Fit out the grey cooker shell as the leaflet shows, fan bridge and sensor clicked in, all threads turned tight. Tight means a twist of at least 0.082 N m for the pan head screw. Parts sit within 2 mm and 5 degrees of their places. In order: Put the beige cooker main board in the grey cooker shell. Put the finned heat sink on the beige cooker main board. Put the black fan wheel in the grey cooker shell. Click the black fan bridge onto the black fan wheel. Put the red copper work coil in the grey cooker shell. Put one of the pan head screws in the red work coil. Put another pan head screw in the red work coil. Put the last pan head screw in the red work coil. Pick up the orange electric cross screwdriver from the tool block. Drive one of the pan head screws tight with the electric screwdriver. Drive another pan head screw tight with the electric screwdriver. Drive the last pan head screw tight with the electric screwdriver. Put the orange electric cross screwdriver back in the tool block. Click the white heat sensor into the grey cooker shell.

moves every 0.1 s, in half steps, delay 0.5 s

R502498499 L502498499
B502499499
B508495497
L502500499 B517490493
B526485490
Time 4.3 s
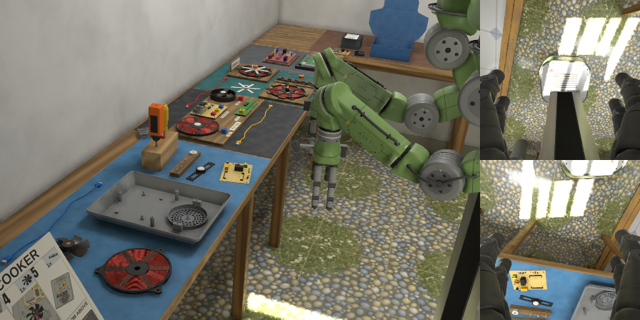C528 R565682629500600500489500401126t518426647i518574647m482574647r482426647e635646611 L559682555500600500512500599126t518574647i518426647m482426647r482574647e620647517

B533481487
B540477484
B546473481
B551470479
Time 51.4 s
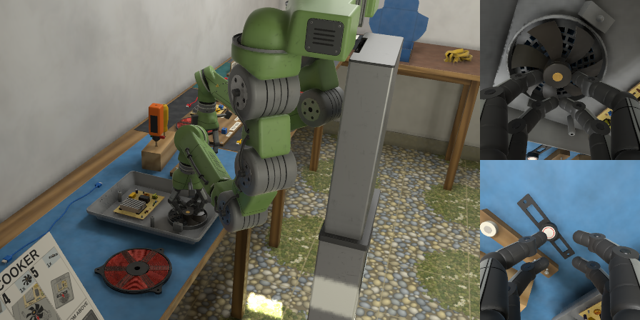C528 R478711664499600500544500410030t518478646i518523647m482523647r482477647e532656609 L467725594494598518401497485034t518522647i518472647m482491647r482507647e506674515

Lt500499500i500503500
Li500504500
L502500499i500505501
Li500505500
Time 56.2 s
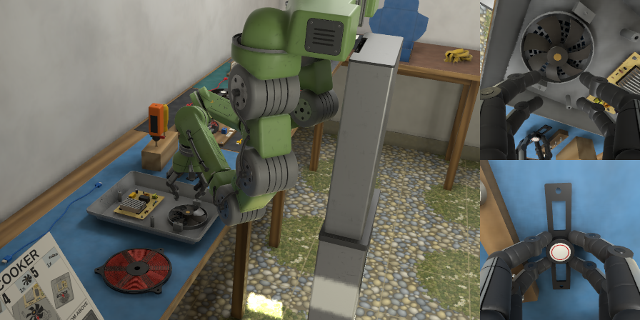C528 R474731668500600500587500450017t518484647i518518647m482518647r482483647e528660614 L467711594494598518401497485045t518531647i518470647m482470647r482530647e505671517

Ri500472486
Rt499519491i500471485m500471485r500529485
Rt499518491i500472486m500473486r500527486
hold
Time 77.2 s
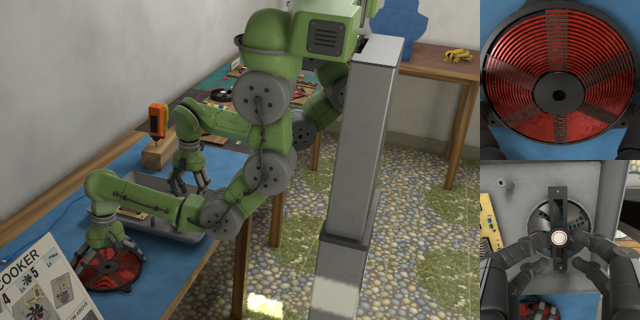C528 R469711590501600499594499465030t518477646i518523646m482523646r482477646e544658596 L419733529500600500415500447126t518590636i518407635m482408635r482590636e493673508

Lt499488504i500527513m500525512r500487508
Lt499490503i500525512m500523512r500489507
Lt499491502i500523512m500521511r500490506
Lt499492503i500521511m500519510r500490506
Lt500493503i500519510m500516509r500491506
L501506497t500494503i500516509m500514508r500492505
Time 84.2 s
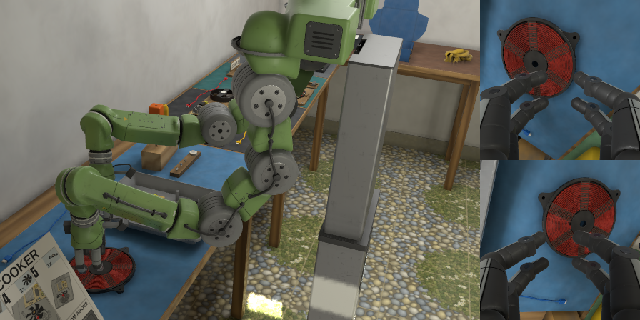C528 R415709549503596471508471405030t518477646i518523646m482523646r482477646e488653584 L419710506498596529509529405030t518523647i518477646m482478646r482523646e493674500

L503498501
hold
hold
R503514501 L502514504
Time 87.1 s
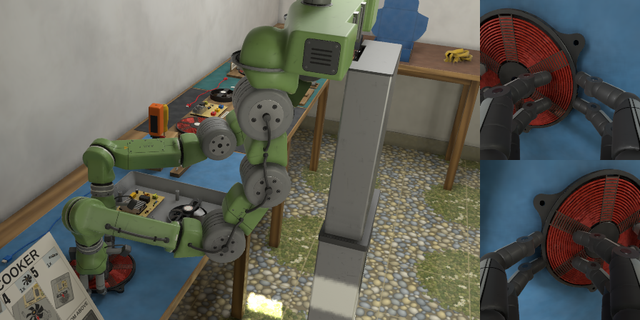C528 R415728545503596472509472405035t519472648i518523646m482523646r482472648e488661582 L418728510498596528509528405016t518520646i518489643m482488643r482520645e495683501

R504454491t500524491i500479490m500479490r500533486 L503458510t500498499i500489504r500496499
R505470488t500515495i500495498m500495498r500521492 L501472511i500495501m500496501r500493498
R505484488t500507499i500508506m500508506r500512497 L502484512t500492499i500497501m500497501r500491499
Rt500504500i500511508m500512508r500507499 Lt500492498m500497501r500491498
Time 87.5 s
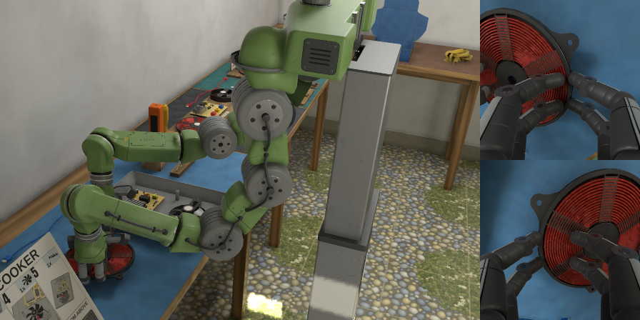C528 R415718546502596472509472405022t519475647i518513644m482513644r482474647e489659582 L418718510497596528509528404009t518519646i518494642m482493642r482518646e494681501

Rt500502500i500513507m500513507r500504499 Lt500492498i500498500m500497501r500491498
Rt500501500i500512505m500511505r500502500 L503496510503500501500i500498501m500497501
R509494504497502499500t500501499i500509503m500508502r500502499 L505496522503502501500t500492498r500491498
R516494526497506499500i500507502m500507502r500503499 L508496541502506499500
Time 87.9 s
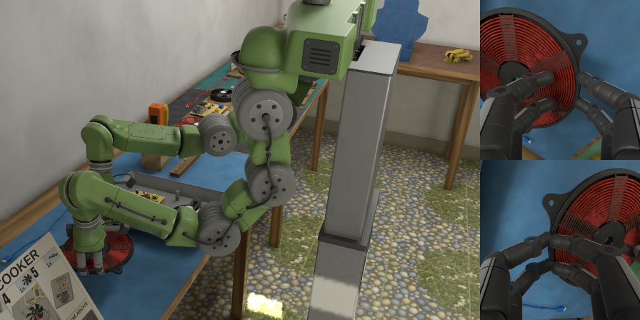C528 R415712546502596472509472404000t519485645i518497637m482498637r482485644e489658582 L418712510497596528509528404027t518527648i518485645m482486645r482527647e492678501

R525496548498508501500t500503499i500505502r500504499 L514496561502510499500
R531498563498510501500m500504502r500504499 L517494575501512502500t500493499
R533496571497512499500i500503501 L516494582501512502500
R534496573497514499500t500504499m500502501 L518494585502514499500i500499500
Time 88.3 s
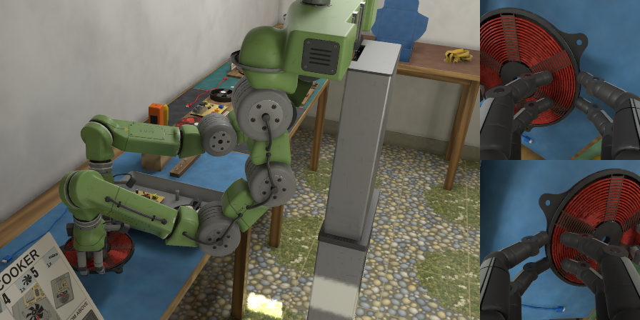C528 R416712546503596471508471405016t519479647i518511644m482511644r482479647e489658583 L419712511497596528509528404029t519527648i518483646m482483646r482527648e493679501

R535496574497514499500r500505499 L518496585502514499500r500493499
R535496574497512499500 L518496585502514499500
R533496575500512500500m500501500 L516494586503514501500m500499500
R533498575500514500500i500501500 L517494588503514501500
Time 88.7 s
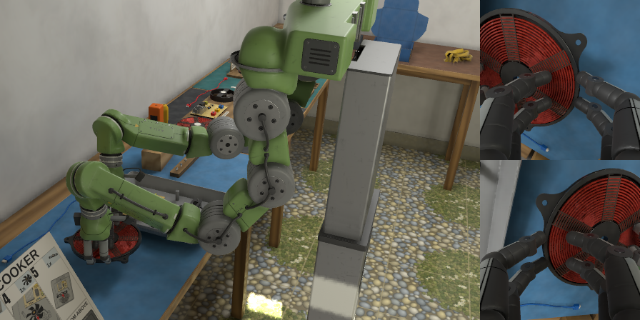C528 R421712559500596471501471404023t519476647i518516646m482516646r482476647e497663589 L421712525499596528501528404028t519526648i518482646m482482646r482526648e494680504

R533496575497514499500 L519494587502514499500
R532496574497514499500 L519494587500514500500
R532496574498514501500 L519494587501514502500
R534498573500514500500r500505499 L519496587503514501500
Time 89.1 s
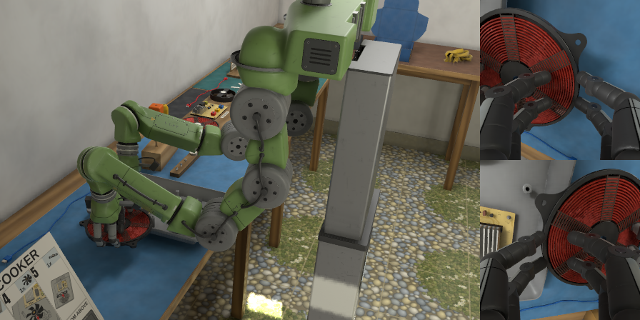C528 R427712576497595470492470405025t519476648i518517646m482517646r482475647e505667596 L424712542503596527491527404029t519526648i518481646m482482646r482526648e492680508

R534498573499512498500 L518496585502514499500
R531496572497512499500e521492518 L518494585502514499500e486498521
R529496568498512501500 L518494581503514501500
R527496560500512500500 L517494575502512499500
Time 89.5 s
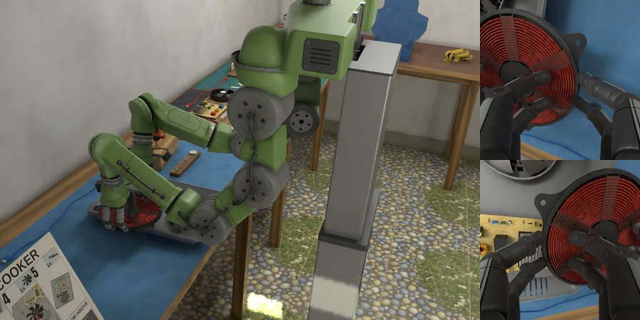C528 R434712593493595470482469407026t519475648i518518646m482517646r482475648e513670601 L427712559505597525482526405029t519526648i518481646m482481646r482526648e490680514

R523496549500510500500 L515494562502510499500
R517496536497508499500 L513494550502508499500
R511496521 L511496533
R506496506500502500500 L506494515503502501500
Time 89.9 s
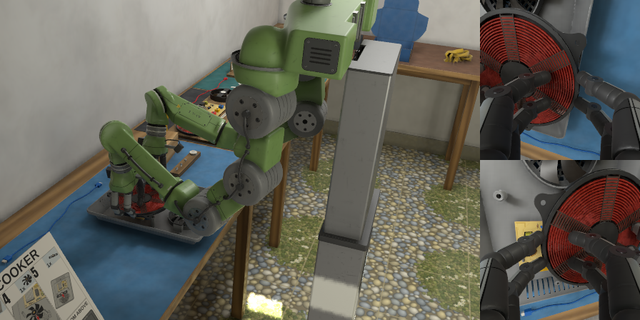C528 R440712609491595470473468409026t519475648i518518646m482517646r482475648e518669605 L430712576508597525472526407029t519526648i518481646m482481646r482526648e486678521

L505494504
hold
hold
R498504492 L503504501503500501500
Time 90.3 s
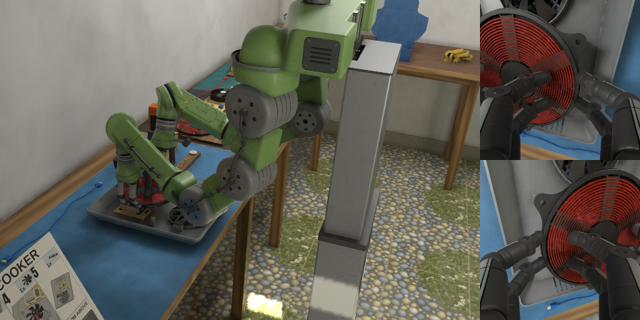C528 R444712619490595470468468411027t519475648i518518646m482517646r482474648e520669607 L432712586510597524467525409029t519526648i518481646m482481646r482526648e483676526

R498514488502500504500 L503516496505500502500
R497520486 L502524495
R499520485502500504500 L502522495
R499512489 L504512498503502501500
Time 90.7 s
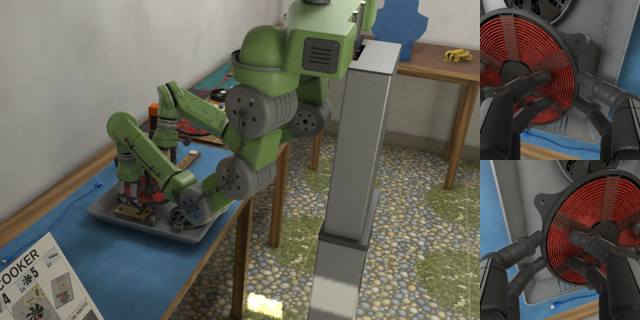C528 R444712619490595471467469411027t519475648i518518646m482517646r482474648e520669607 L432711587509597524467526409029t519526648i518481646m482481646r482526648e484676526

L505504502
R499496494 L504498503503500501500
hold
hold
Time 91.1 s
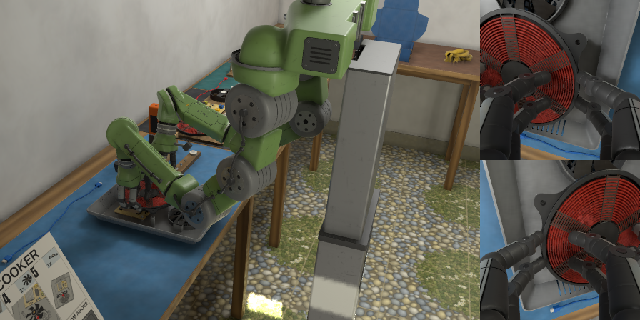C528 R444717618488595472468470410027t519475648i518518646m482517646r482474648e522671606 L432716585508596526467527410029t519526648i518481646m482481646r482526648e485678524

R499496494498502501500 L502498504
R499500494500502500500 L500502504503502501500
R499502494 L500504504
R499504494 L502506504
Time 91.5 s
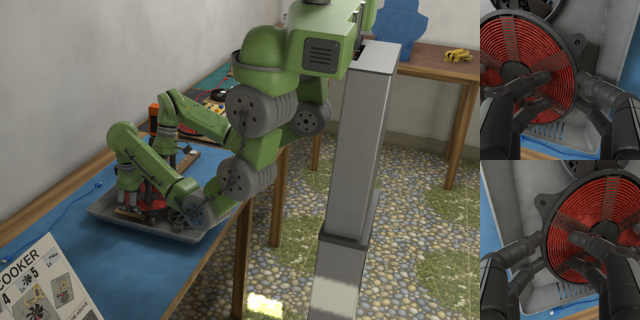C528 R444718618488595473468470410027t519475648i518518646m482517646r482474648e522672606 L432717585508596526466527410029t519526648i518481646m482481646r482526648e486679524

R499504494 L504504503
hold
hold
hold
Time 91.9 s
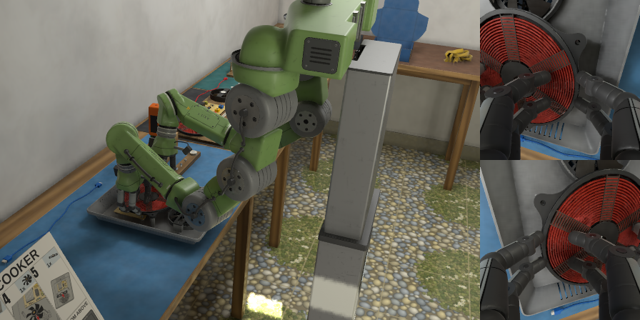C528 R444718618488596473467471410027t519475648i518518646m482517646r482474648e522672606 L432718585508596527465528410029t519526648i518481646m482481646r482526648e486679523

R501498493 L506498503
hold
hold
hold
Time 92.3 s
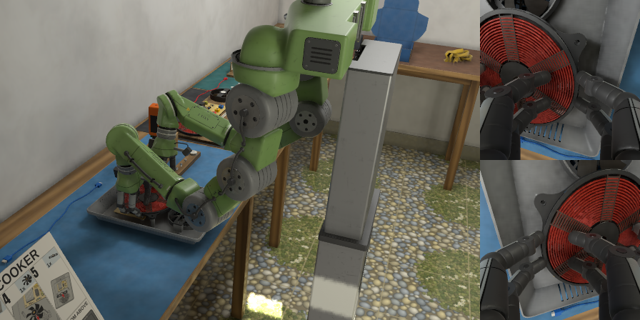C528 R444719618488596473467471410027t519475648i518518646m482517646r482475648e522672606 L432719585508596527465528410028t519526648i518481646m482481646r482526648e486679523

R503500496 L503498501
R504500500 L501498497
R504498503 L502498495
R504498503 L501498493502500499500
R504498503r501504499 L499498494
R503494505r501503499 L499494494
R502482504r501502499 L500482496i500501500m500501500r501497499
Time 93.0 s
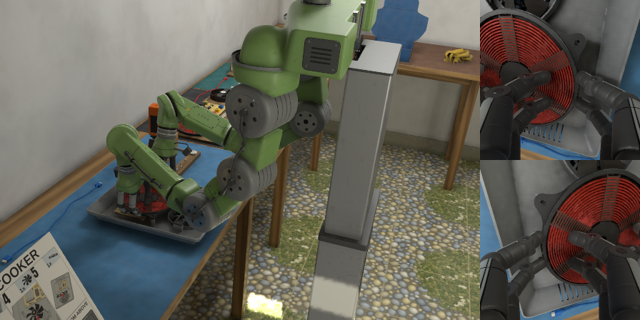C528 R444719618488596473467471410026t519476647i518518646m482517646r482476647e522672606 L432719585508596527465528410028t519525648i518481646m482481646r482525648e486679523

R504468503t499498500i500504501m500504500r500499500 L502468495t500501500i500497500m500497500r500501500
R505456504t499496500i500505500m500505500r500497500 L500458491t500503500i500496500m500496500r500503500
R504450507t500497500i500505500 L499452489
R505458504i500503500 L498458492
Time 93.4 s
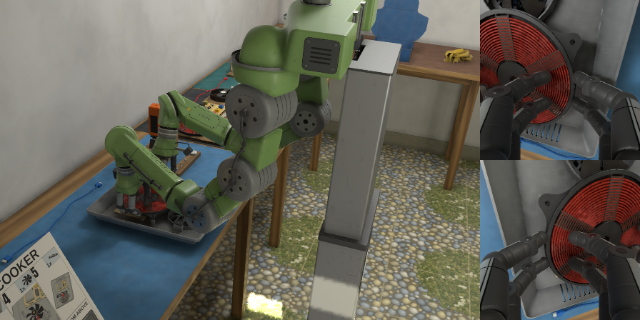C528 R445719619488595473467470410022t519480647i518518646m482517646r482479647e522672606 L431719584508596527466528411024t519521647i518481646m482481646r482521647e486679522

R505468504 L499468494
L500482496
R501494502
R502498499
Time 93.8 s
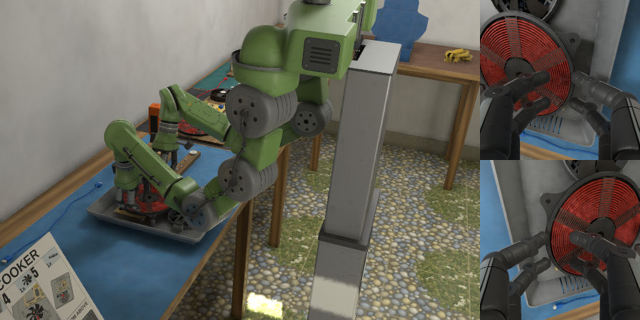C528 R445712620487595473467470410027t518478646i518521646m482521646r482479646e521669607 L431712583508596528466529411027t519522647i518479646m482479646r482521647e485678523

hold
hold
L502498499
R501498497
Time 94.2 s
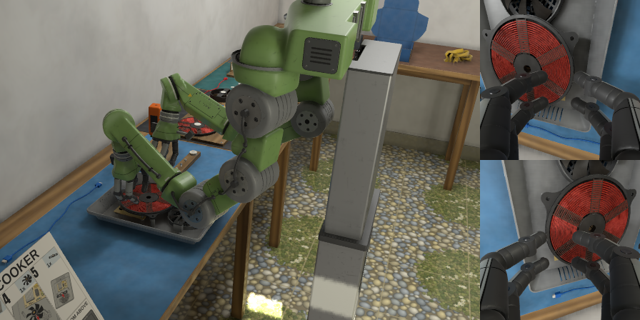C528 R445707621488595473467470410029t519477646i518523646m482522646r482477646e521668607 L431706581508596528466529411030t519523647i518477647m482478646r482523647e484676523

L501498497
R501498497
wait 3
Rt500497501i500503501m500503501r500497501
Rt500485504i500515504m500515504r500485504
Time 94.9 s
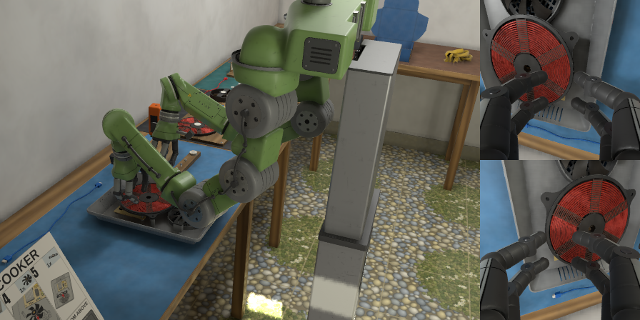C528 R445707621488595473467470410029t519477646i518523646m482522646r482477646e521668607 L430706581508596527466529411030t519523647i518477647m482477646r482523647e484676523

Rt500471504i500533504m500533504r500467504
Rt500458500i500544500m500544500r500456500
Rt500463496i500538496m500538496r500462496
hold
Ri500510497m500510497r500490497
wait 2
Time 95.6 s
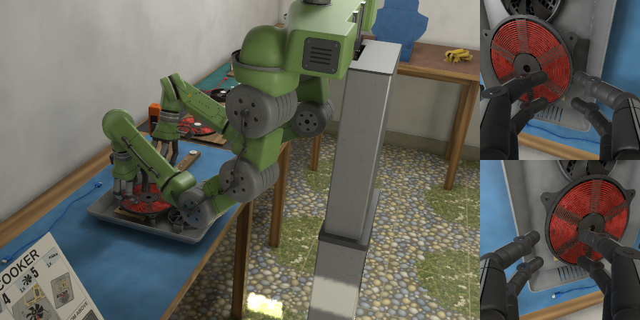C528 R445707621488595473467470410071t519457651i518543651m482543651r482457651e521668607 L430706581508596527466529411030t519523647i518477647m482477646r482523647e484676523

hold
hold
R504502520505504497500t500509500i500494500m500494500r500506500 L495498478500494500500
R507504544509508495500t500513500i500488500m500488500r500512500 L489498454500486500500
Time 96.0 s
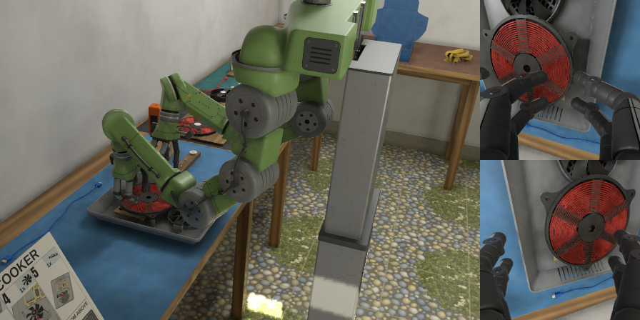C528 R445707621488595473467470410126t519427646i518573647m482573647r482427647e521668607 L430706581508596527466529411030t519523647i518477647m482477646r482523647e484676523

R509506565512512493500t500512500i500488500m500488500r500512500 L483500430500480500500
R511510580516514492500t500508500i500489500m500489500r500511500 L479500416500476500500
R511510598519516490500t500506500i500488500m500489500r500511500 L473500401500472500500
R513512606520518487500t500505500i500488500m500488500r500512500 L471500393500470500500
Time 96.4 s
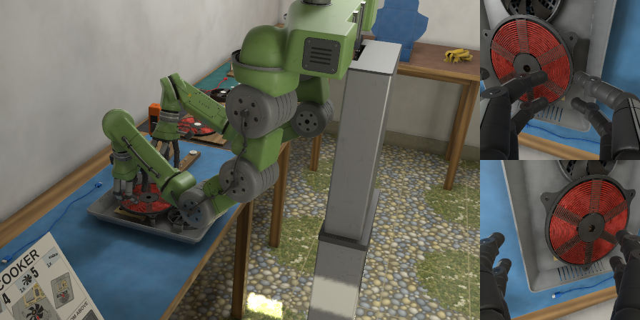C528 R445707621488596473467470410126t519426646i518574646m482573646r482426646e521667608 L430706581508596527466529410030t519523647i518477647m482477646r482523647e484676523

R513512606520520487500t500505500i500488500m500488500r500511500 L469500390500468500500
R512516600519518490500t500506500i500488497m500488497r500511497 L468500388498468501500
R510528574515514494500t500507500i500488492m500488492r500512492 L470500387497468499500
R507542544510508497500t500508500i500487487m500488487r500513488 L471498389497468499500
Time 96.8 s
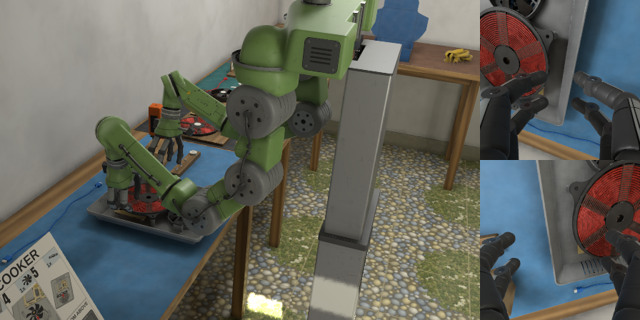C528 R447709637491598483457481412103t519441646i518560647m482559647r482441647e517666612 L426706565504596529480529406030t519523647i518477647m482477646r482523647e487678515

R505544518505504497500t500509498i500488487m500488487r500513487 L470498392498468501500
R502536504t500509494i500489491m500489491r500511491 L471500393498470501500
R499520498t500509491i500490496m500490496r500510495 L475502405500474500500
R501506497t500510487i500491498m500491498r500509498 L478506424500478500500
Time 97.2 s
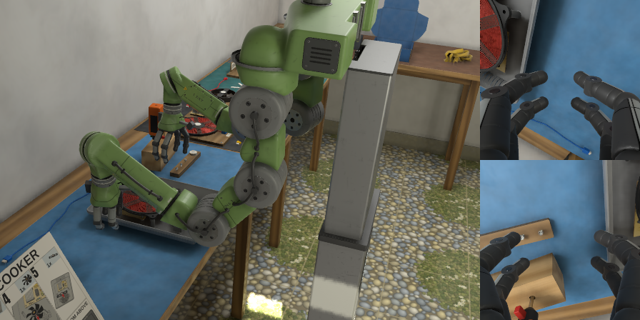C528 R450712660498600497445497417080t519448646i518544645m482544645r482455645e513665619 L419707542497596529503529404030t519523647i518477647m482477646r482523647e489679508

Rt500511489i500488499m500488499r500511499 L487516455498486501500
Rt500510493i500489500m500489500r500511500 L498526483
Rt500507498i500495500m500495500r500505500 L501518497
Rt500506500i500496500m500496500r500504500
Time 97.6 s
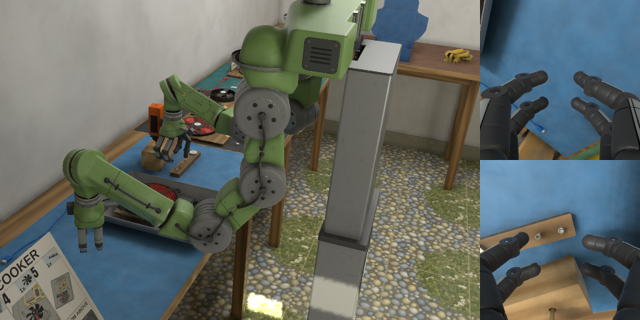C528 R450721664500600500442500418054t519459643i518529631m482529631r482471632e513667619 L412706519490596528524529408030t519523647i518477647m482477646r482523647e488679502

Rt500505500r500502500
Rt500507500
Rt500507500 L502500499
Rt500506500
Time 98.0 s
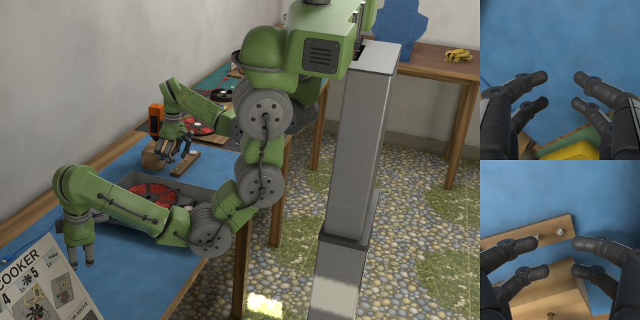C528 R450721663500600500442500418029t519472631i518517631m482517631r482483631e513667619 L410711510488596527532529410030t519523647i518477647m482477646r482523647e488681501

R502500499t500501499i500498499m500498499r500502499
R502512499t500501500i500500501m500500501r500501500
R500530500t500502499i500497499m500497499r500503499
R500536500t500507497i500491496m500491496r500509496
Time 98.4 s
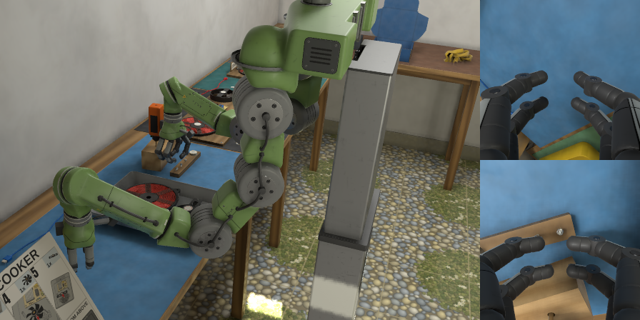C528 R450721663500600500443500418019t519479631i518515631m482515631r482485631e513667619 L409711511488596527532529410030t519523647i518477647m482477646r482523647e488681501

R502530499t500502500i500501500m500501500r500499500
R502516499r500497501
R502506499
hold
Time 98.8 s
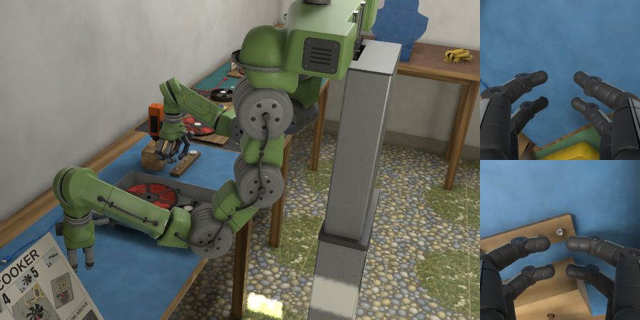C528 R450724663500600500442500418015t519483631i518514631m482514631r482486630e513668619 L409711510488596527532529410030t519523647i518477647m482477646r482523647e488681501

hold
Rt500502500i500499500m500499500r500501500
Rt500506500i500495500m500495500r500505500
hold
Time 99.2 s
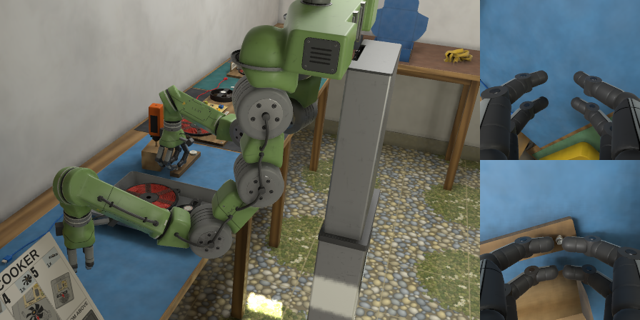C528 R450729663500600500442500418011t519486630i518513630m482513630r482487630e513670619 L409711511488596527532529410030t519523647i518477647m482477646r482523647e488681501

Ri500495500m500495500r500505500
Rt500504500i500495500m500495500r500505500
Rt500498500i500501500m500495500r500505500
Rt500499500i500499500m500498500r500502500
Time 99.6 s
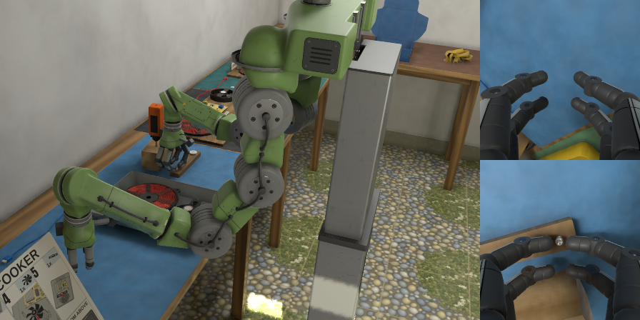C528 R450729663500600500442500418010t519487631i518513630m482513631r482487630e513670619 L409711511488596527532529410030t519523647i518477647m482477646r482523647e488681501

Rt500501498i500496497m500498498r500502498
Rt500505498i500493497m500495497r500505497
hold
Rr500504498
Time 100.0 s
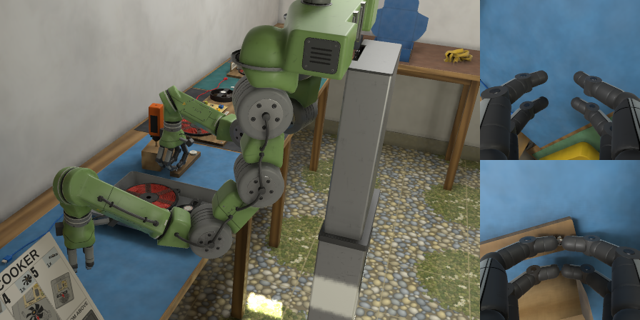C528 R450729663500600500442500418003t519491631i518510631m482507631r482493631e513670619 L409711510488596527532529410030t519523647i518477647m482477646r482523647e488681501

R502492499t500504498
R502480499
R502462499i500493496
R503448501
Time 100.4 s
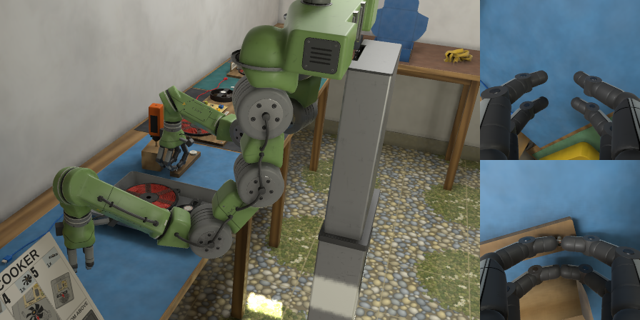C528 R450729663500600500442500418003t519491631i518510631m482506630r482494630e513670619 L409711511488596527532529410030t519523647i518477647m482477646r482523647e488681501

R502446499
R502454499
R502470499
hold
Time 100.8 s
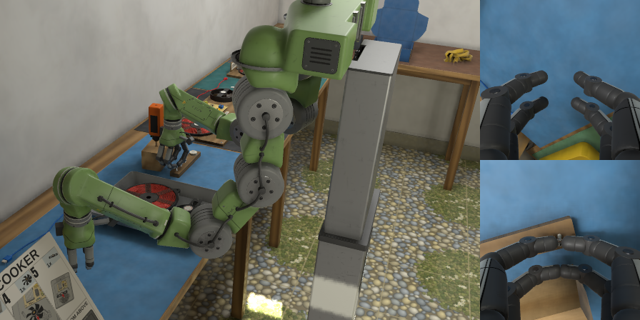C528 R450725663500600500442500418003t519491631i518510631m482506630r482494630e513669619 L409711511488596527532529410030t519523647i518477647m482477646r482523647e488681501

R500496500
hold
hold
hold
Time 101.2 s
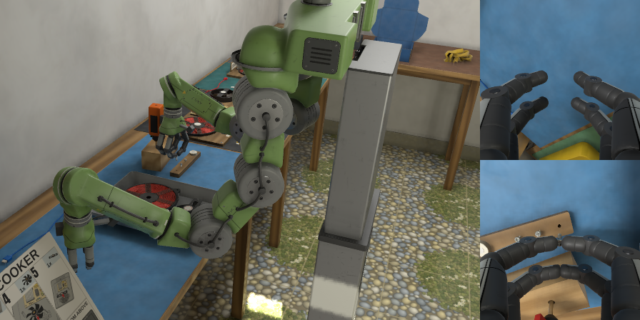C528 R450716663500600500442500418003t519491631i518510631m482506630r482494630e512666619 L409711510488596527532529410030t519523647i518477647m482477646r482523647e488681501

R504486486501498502500
R506474469501494502500
R509480441502484504500
R510490411503476505500e539510450 Le498502501
R513496391504472507500e551512442 Le497504499
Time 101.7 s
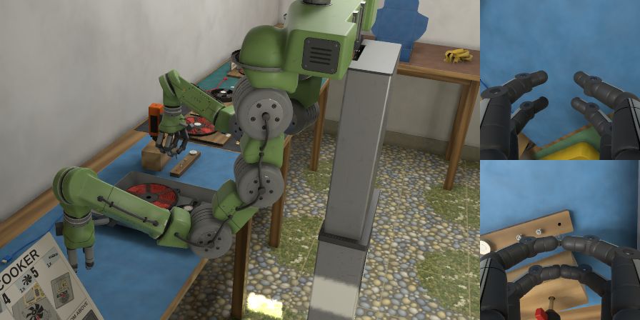C528 R450715663500600500443500418003t519491631i518510631m482506630r482494630e512665620 L409711511488596527532529410030t519523647i518477647m482477646r482523647e488681501

R514496382502470508500
R514498382502470508500
R513498387501470506500
R512502403500474504500
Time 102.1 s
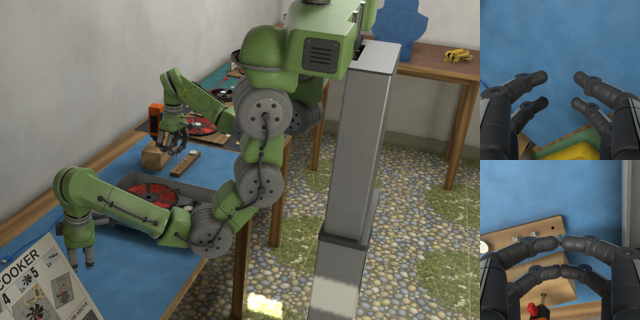C528 R451712654498600501449500414003t519491631i518510631m482506630r482494630e518667612 L409711511488596526532529410030t519523647i518477647m482477646r482523647e488681501

R510508425500480504500
R506520456499488503500
R502528483
R501520497
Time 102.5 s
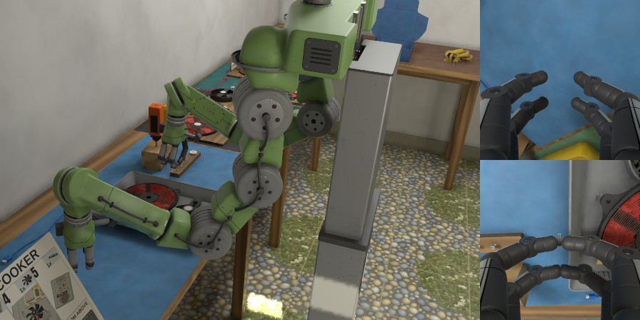C528 R453711630491600503469501405003t519491631i518510631m482506630r482494630e530670601 L409711510488596527532529410030t519523647i518477647m482477646r482523647e488681501

R501508502
L503498501
hold
hold
